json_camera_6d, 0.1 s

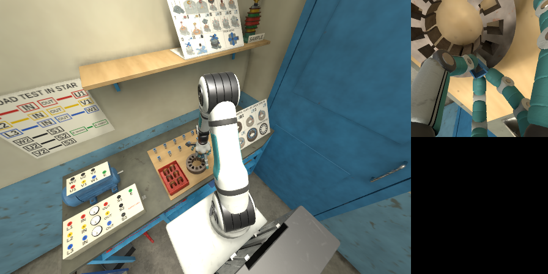R -19 129 958, -2 67 74, 81 -42 41, 15, tips 0 -17 147, 89 -29 145, 9 12 146, -9 12 146, -95 -31 143. Base. Camera 886, 0 -66 -75
{"arm": {"position": [-0.019, 0.129, 0.958], "rotation": [-0.590, -0.603, 0.536, 0.807, -0.425, 0.410], "gripper": 0.015, "thumb": [0.000, -0.017, 0.147], "index": [0.089, -0.029, 0.145], "middle": [0.009, 0.012, 0.146], "ring": [-0.009, 0.012, 0.146], "little": [-0.095, -0.031, 0.143]}, "base": [0.000, 0.000, 0.000]}

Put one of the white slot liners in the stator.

{"arm": {"position": [-0.019, 0.138, 0.967], "rotation": [-0.590, -0.612, 0.526, 0.807, -0.432, 0.403], "gripper": 0.000, "thumb": [0.000, -0.004, 0.140], "index": [0.089, -0.029, 0.145], "middle": [0.011, 0.003, 0.142], "ring": [-0.012, 0.005, 0.144], "little": [-0.100, -0.032, 0.140]}, "base": [0.000, 0.000, 0.000]}
